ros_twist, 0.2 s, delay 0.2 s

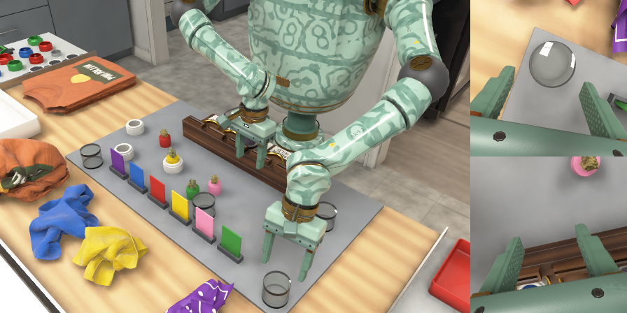R 403 98 975, 5 1 -100, -5 -100 -1, 58. L 598 349 944, 29 5 -96, 14 -99 -1, 72. Base. Camera 1089 627 1646, -61 -51 -61, -65 76 2

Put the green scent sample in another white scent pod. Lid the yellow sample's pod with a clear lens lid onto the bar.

right_twist: {linear: {x: 0.165, y: -0.144, z: -0.029}, angular: {x: 0.01, y: -0.03, z: 0.43}}
right_gripper: {position: 0.054}
left_twist: {linear: {x: 0.000, y: 0.000, z: 0.000}, angular: {x: 0.00, y: 0.00, z: 0.00}}
left_gripper: {position: 0.072}
cmd_vel: {linear: {x: 0.000, y: 0.000}, angular: {z: 0.00}}
